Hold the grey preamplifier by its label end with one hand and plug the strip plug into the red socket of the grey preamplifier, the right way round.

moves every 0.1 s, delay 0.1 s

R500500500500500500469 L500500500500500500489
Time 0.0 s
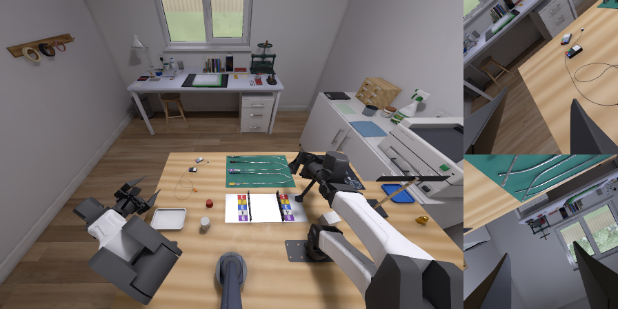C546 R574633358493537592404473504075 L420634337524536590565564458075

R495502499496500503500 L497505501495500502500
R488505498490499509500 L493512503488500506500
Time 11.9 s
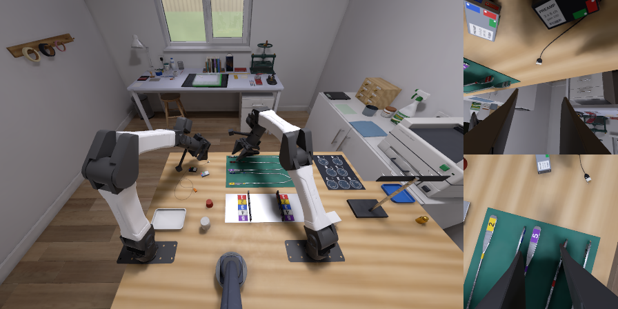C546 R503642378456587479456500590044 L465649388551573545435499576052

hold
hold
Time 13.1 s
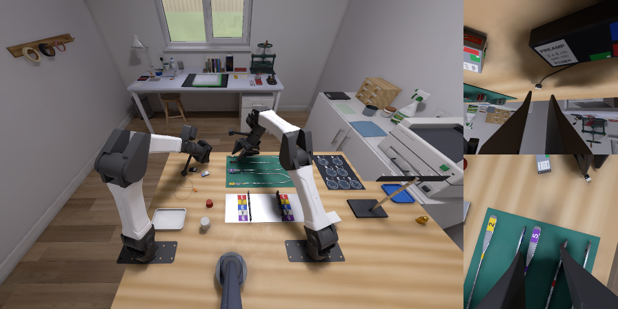C546 R503642378456587479456500590044 L468660389550573546433499574022

L500522495497499502500
hold
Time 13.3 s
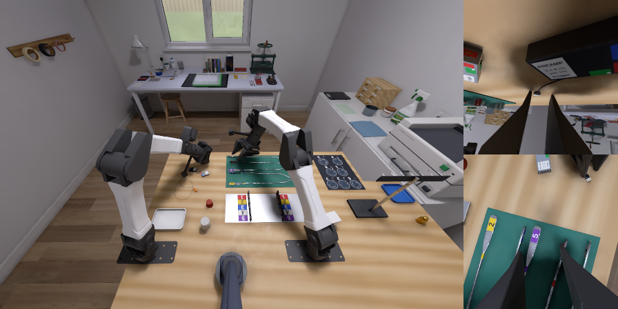C546 R503642378456587479456500590044 L468661389550573546433499574022

L501519495
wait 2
L504494497500501500500
L507475499501504499500
L511478502502505498500
L515487504
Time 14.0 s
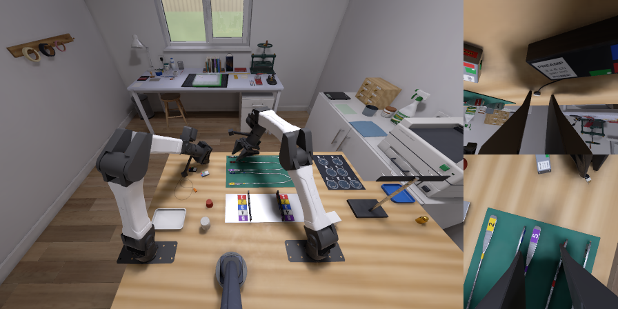C546 R503642378456587479456500590044 L468661389550573546433499574022

L515496503502505498500
L512506497500504499500
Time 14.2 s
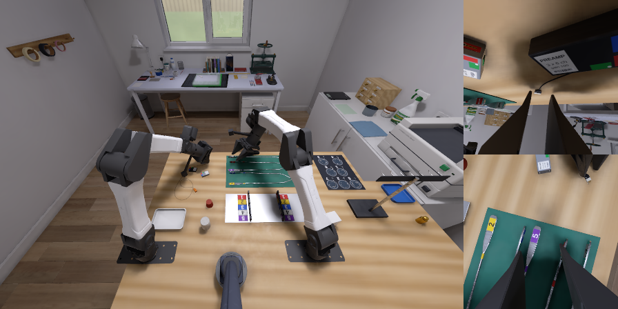C546 R503642378456587479456500590044 L468660389550574545433500575022

L509510497
L506512498
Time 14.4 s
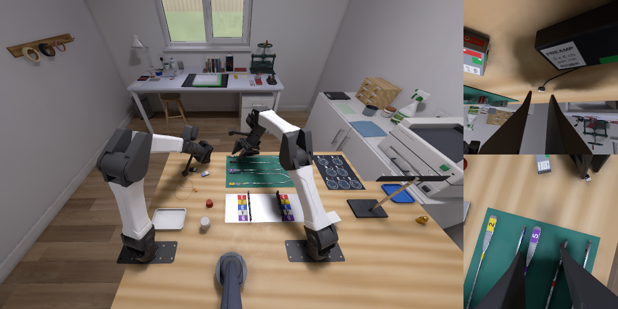C546 R503642378456587479456500590044 L470660389551574545434500576022

L505515498
L505517496
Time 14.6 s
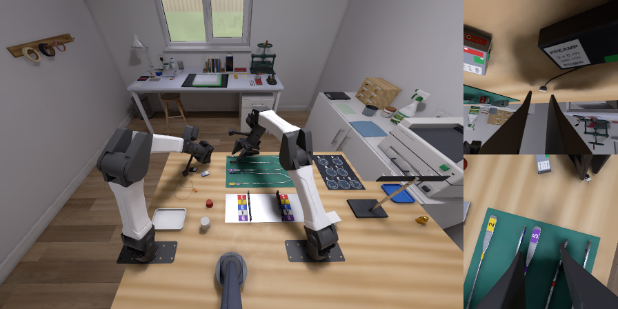C546 R503642378456587479456500590044 L470660389551573545435500576022

L504521494498503500500
L504522492
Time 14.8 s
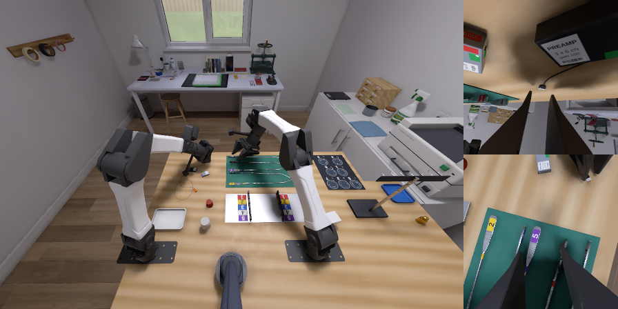C546 R503642378456587479456500590044 L471660390552573546435499576022

L504520493497503500500
L504517493
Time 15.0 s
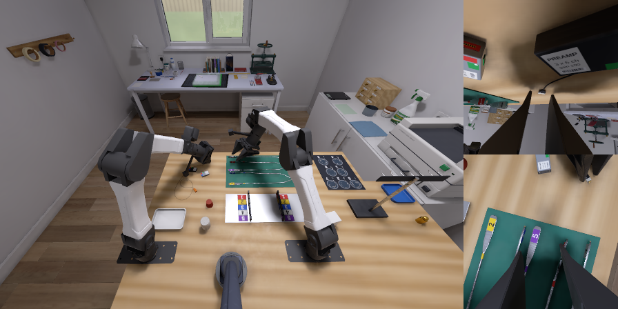C546 R503642378456587479456500590044 L470661390551573545435499576022

hold
hold
L504516493497503500493
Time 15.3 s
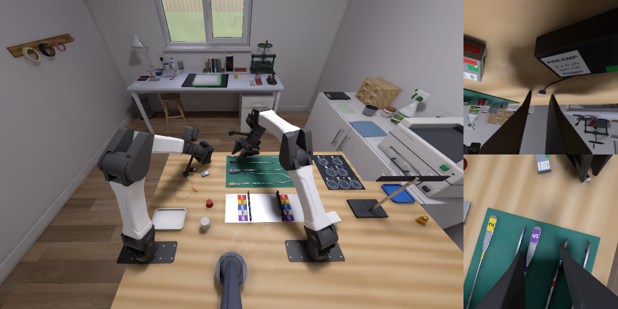C546 R503642378456587479456500590044 L470661390551573545435499576022

L503516494
L503516494497502500494
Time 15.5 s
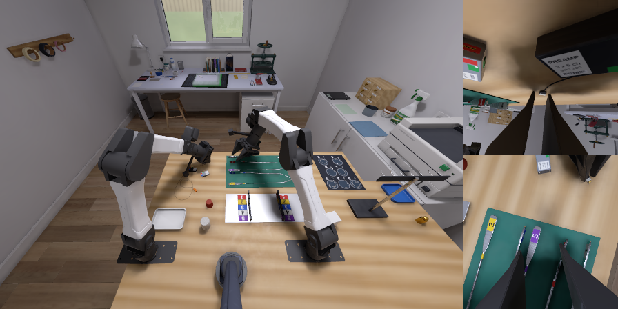C546 R503642378456587479456500590044 L471661389552573545435499576015

hold
L502516494497502501497
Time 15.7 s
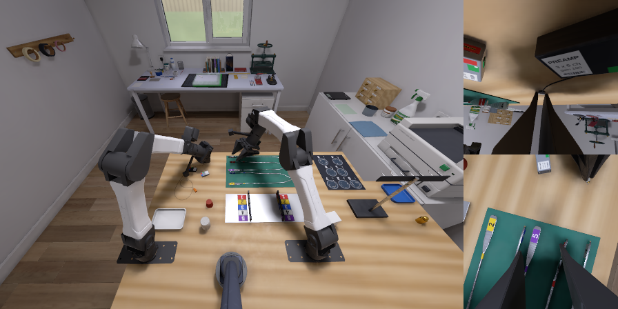C546 R503642378456587479456500590044 L471661390552573545435499576008

L501512492497503501500
L496494485497508502500
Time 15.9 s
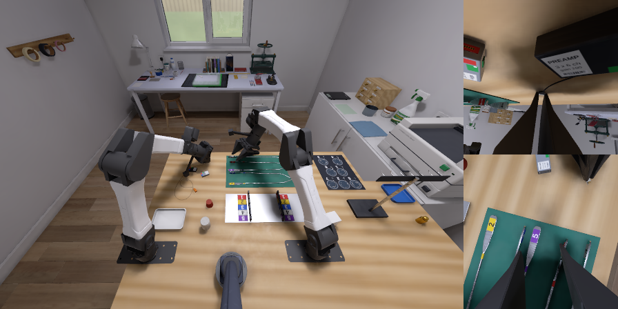C546 R503642378456587479456500590044 L471661390552573545435499576007

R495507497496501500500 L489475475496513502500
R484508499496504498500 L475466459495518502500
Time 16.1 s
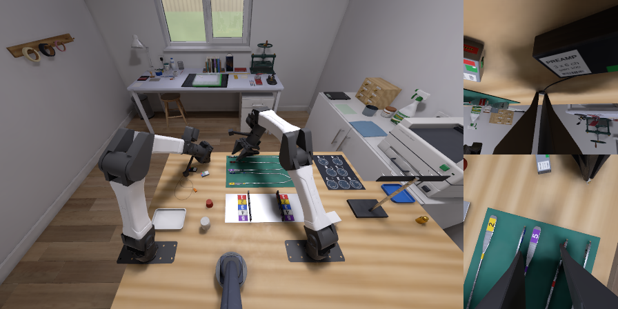C546 R503642378456587479456500590044 L471661390552573545436499576007

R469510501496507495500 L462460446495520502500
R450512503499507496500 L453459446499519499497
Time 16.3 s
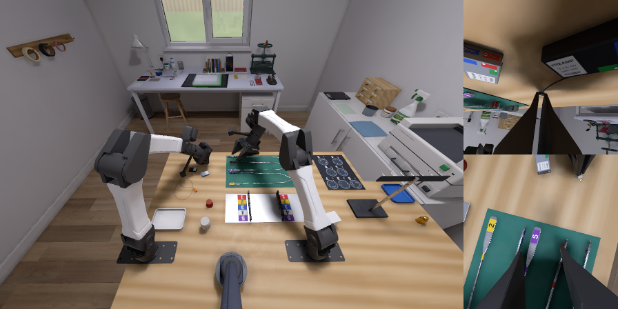C546 R503642378456587479456500590044 L469660386553575539440500580007

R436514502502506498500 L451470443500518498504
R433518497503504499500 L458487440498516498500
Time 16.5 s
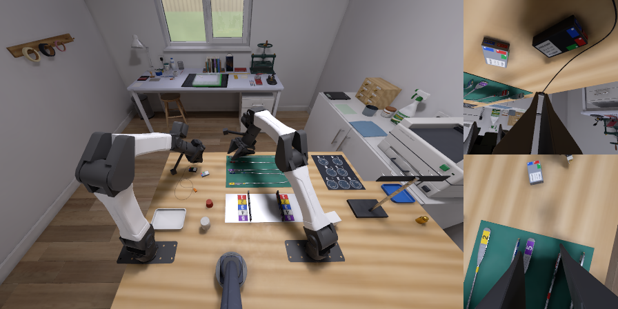C546 R495642379456588481459499591044 L459650380556574538447497585008

R437522495503503500500 L467498442497515497500
R448530496502502500500 L476502449498512496500
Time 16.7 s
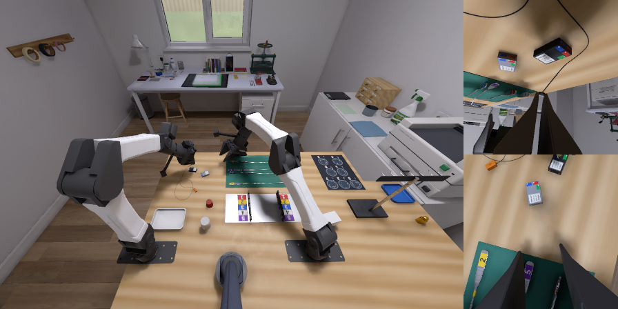C546 R485643377456588481459499591044 L452648373558574534451497587007

R462534494500502499500 L483501459501510496500
R476524493500501499500 L488499472503507496500
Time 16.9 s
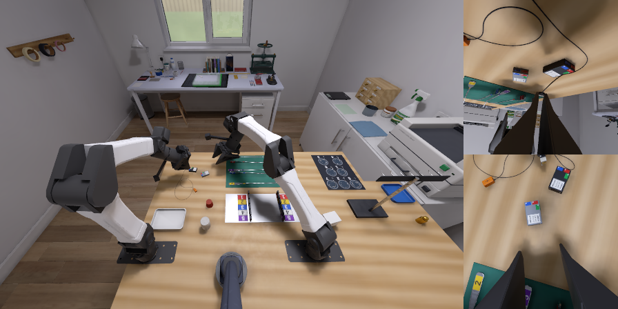C546 R477646375455587482458498591044 L448649366560574531455500589007

R487509493502501499500 L493498484505505497500
R495502495 L496497492505503497500
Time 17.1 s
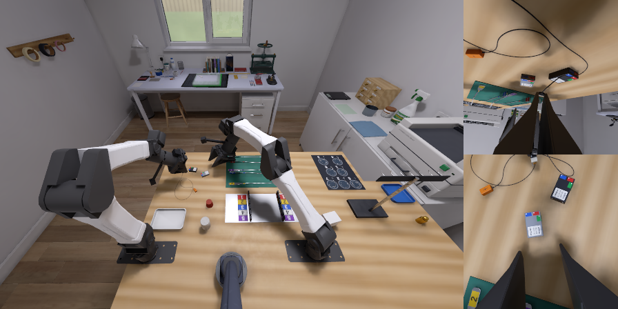C546 R473648373455587481457498590044 L445650363561573530457499590007

hold
hold
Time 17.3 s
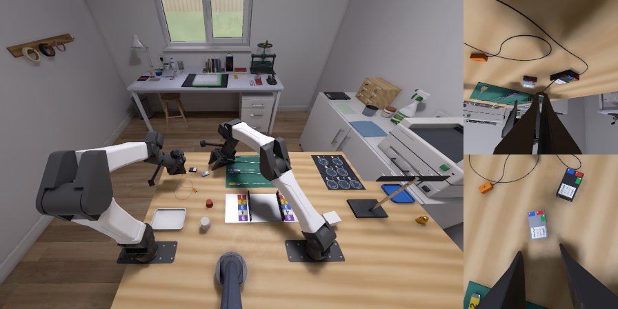C546 R473653371458588478457502590044 L445650362562573530458499591007

hold
hold
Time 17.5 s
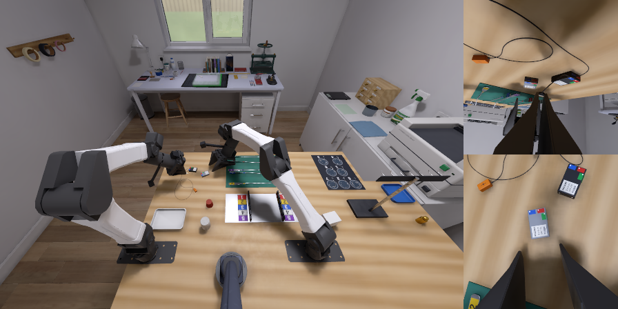C546 R473653371458588478458502591044 L445650361562573530458499591007

hold
R489489507508504503500
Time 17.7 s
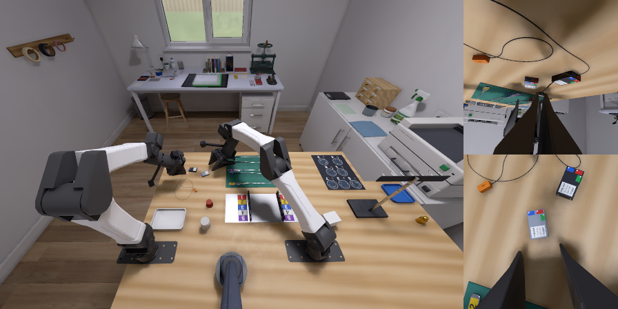C546 R473652371457588479458501591044 L445650361562572529458499591007

R482495508511505503500
R480500503
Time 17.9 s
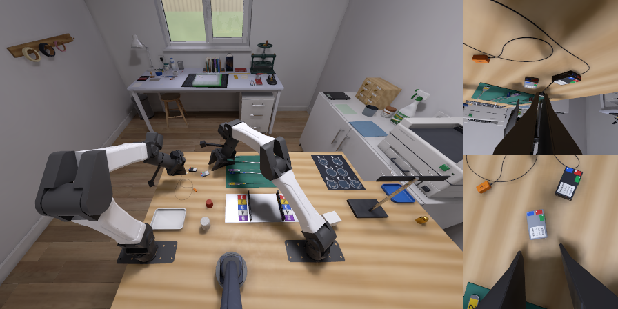C546 R472653371457588480459501591044 L445650361563572529458499591007

R481500499510503502500
R485499498508502502500
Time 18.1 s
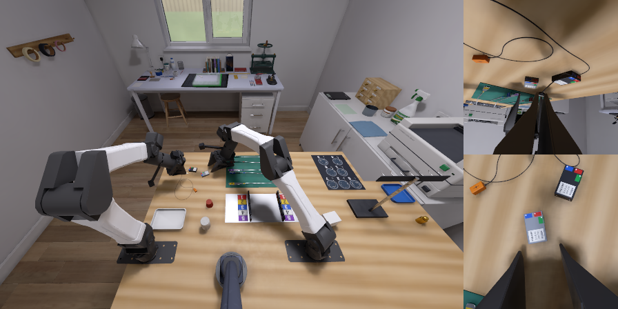C546 R471656370457589482460499592044 L445650361563572529458499591007

R491499500506502502500
R497508503503502500500
